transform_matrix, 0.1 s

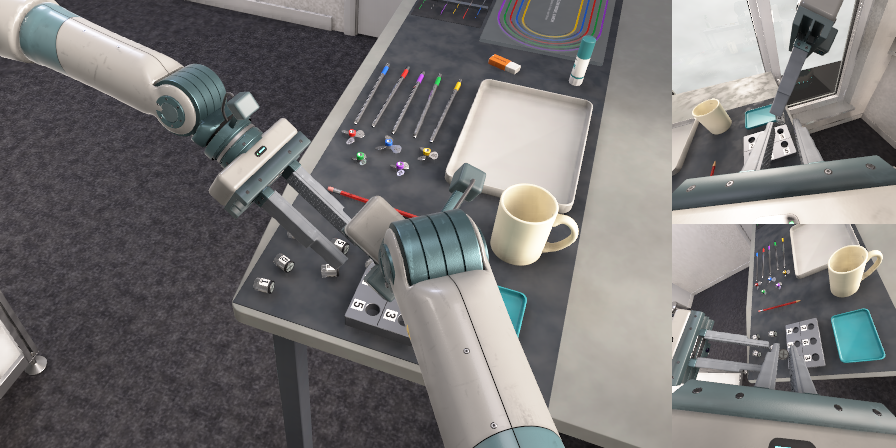R 663 119 144, 22 61 -76, 44 -76 -48, 18. L 630 160 138, 44 -75 -50, -86 -50 0, 34. Camera 386 -295 742, 31 60 -74, 89 -45 0
right matrix: 0.871 0.438 0.224 0.663 0.226 -0.761 0.608 0.119 0.436 -0.479 -0.762 0.144; gripper: 0.018
left matrix: 0.254 -0.863 0.437 0.630 -0.431 -0.505 -0.748 0.160 0.866 0.001 -0.500 0.138; gripper: 0.034

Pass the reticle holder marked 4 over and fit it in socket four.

right matrix: 0.833 0.472 0.290 0.685 0.291 -0.818 0.496 0.147 0.471 -0.328 -0.819 0.131; gripper: 0.000
left matrix: 0.253 -0.864 0.434 0.602 -0.433 -0.503 -0.748 0.208 0.865 0.001 -0.502 0.153
